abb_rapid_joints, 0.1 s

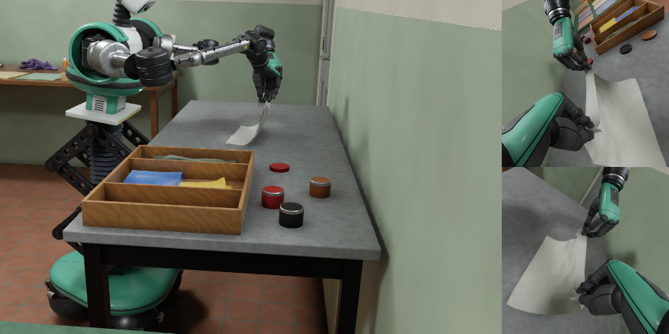R joints 94 43 -75 86 104 -69 -30, 565 -106 1006, 0 0 -100, 34 94 1, 0, tips 14 44 123, 23 54 127, 4 47 124, -13 47 122, -28 49 109. L joints 85 37 -61 85 94 -76 -27, 566 83 1008, 0 -1 -100, -34 94 -1, 0, tips 14 -37 125, 22 -51 126, 3 -50 126, -12 -47 122, -27 -49 109. Torso joints 228. Base. Camera 685 -1802 1325, -8 95 -32, 99 10 3
T_ROB_R: MoveAbsJ [94.2,43.4,-75.2,85.7,104.2,-69.0,-30.5], vmax, fine, tool0;
T_ROB_R: g_MoveTo 0.0;
T_ROB_R: Set_thumb [13.8,44.3,123.3];
T_ROB_R: Set_index [22.7,53.6,126.7];
T_ROB_R: Set_middle [4.4,46.8,123.6];
T_ROB_R: Set_ring [-12.7,46.8,121.9];
T_ROB_R: Set_little [-28.1,49.2,109.5];
T_ROB_L: MoveAbsJ [84.9,37.4,-61.4,84.8,94.2,-75.5,-27.1], vmax, fine, tool0;
T_ROB_L: g_MoveTo 0.0;
T_ROB_L: Set_thumb [14.4,-37.2,125.1];
T_ROB_L: Set_index [21.6,-51.0,125.9];
T_ROB_L: Set_middle [3.2,-50.5,125.6];
T_ROB_L: Set_ring [-12.4,-47.0,121.9];
T_ROB_L: Set_little [-27.0,-49.4,108.7];
Set_torso [228.1];
Set_base [0.0,0.0,0.0];

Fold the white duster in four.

T_ROB_R: MoveAbsJ [92.9,40.5,-75.4,79.9,103.6,-68.5,-34.0], vmax, fine, tool0;
T_ROB_R: Set_thumb [19.1,72.6,108.2];
T_ROB_R: Set_index [18.7,30.0,115.9];
T_ROB_R: Set_middle [5.1,42.0,120.7];
T_ROB_R: Set_little [-28.0,49.2,109.5];
T_ROB_L: MoveAbsJ [84.4,34.9,-61.9,79.2,93.4,-74.8,-30.9], vmax, fine, tool0;
T_ROB_L: Set_thumb [18.8,-73.2,107.6];
T_ROB_L: Set_index [18.5,-29.0,115.5];
T_ROB_L: Set_middle [4.8,-39.9,120.0];
T_ROB_L: Set_ring [-12.4,-47.2,121.9];
T_ROB_L: Set_little [-27.0,-49.3,108.7];
